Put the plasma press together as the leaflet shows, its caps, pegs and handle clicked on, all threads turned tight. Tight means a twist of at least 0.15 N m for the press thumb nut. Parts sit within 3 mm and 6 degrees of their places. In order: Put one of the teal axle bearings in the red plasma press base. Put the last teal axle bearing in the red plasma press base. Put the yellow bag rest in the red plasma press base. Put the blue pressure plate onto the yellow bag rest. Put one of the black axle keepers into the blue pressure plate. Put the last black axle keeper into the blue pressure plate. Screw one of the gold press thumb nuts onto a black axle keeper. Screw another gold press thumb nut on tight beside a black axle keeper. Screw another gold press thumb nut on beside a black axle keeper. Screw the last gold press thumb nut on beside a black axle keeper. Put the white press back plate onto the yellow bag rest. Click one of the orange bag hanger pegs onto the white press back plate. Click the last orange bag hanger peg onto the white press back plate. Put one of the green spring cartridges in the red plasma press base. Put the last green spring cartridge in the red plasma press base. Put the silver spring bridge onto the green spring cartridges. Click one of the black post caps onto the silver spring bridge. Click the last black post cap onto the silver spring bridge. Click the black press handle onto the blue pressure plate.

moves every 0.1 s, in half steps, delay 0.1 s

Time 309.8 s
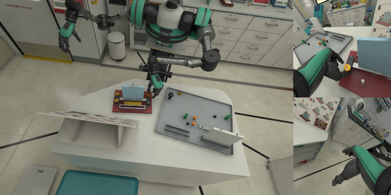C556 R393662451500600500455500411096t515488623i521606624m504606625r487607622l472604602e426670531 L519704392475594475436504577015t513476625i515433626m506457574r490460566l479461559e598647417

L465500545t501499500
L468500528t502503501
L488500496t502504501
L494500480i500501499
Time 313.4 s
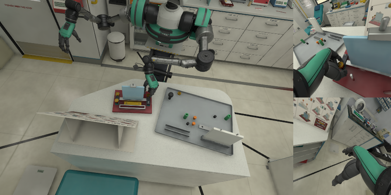C556 R393663451500600500455500411096t515488623i521606624m504606625r487607622l472604602e426670531 L510704393476594475435504576016t514473624i515428626m506457575r490460566l479461559e589648417

L535500462
L520500494i499500500
L510500515i499498500e504492499
L511500519t498494500e507494500
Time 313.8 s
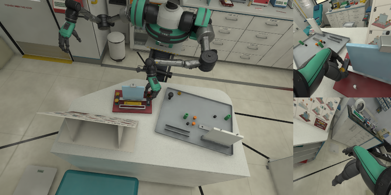C556 R393662451500600500455500411096t515488623i521606624m504606625r487607622l472604602e426670531 L515704388475594475436503577016t517478625i516436625m506457574r490460566l479461559e594648417

L518500519t496494500
L524500515t495493499i500499500
L527500508
L526502499t496491498
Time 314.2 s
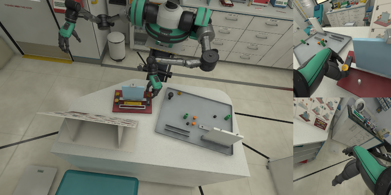C556 R393663451500600500455500411096t515488623i521606624m504606625r487607622l472604602e426670531 L517704392475594475436504577017t517478626i515434625m506457575r490460566l479461559e596647417

L503502512
L472500541
L463498539t502502500
L481498508t502504501
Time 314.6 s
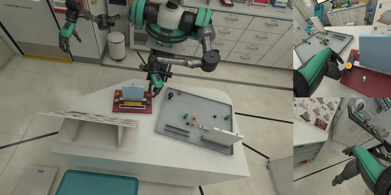C556 R394662451500600500455500411096t515488623i521606624m504606625r487607622l472604602e426670531 L518705396475594475436503577009t513469624i515434625m506457575r490460566l479461559e595648417

L494500484e494492499
L493500478
L484500479
L477500484
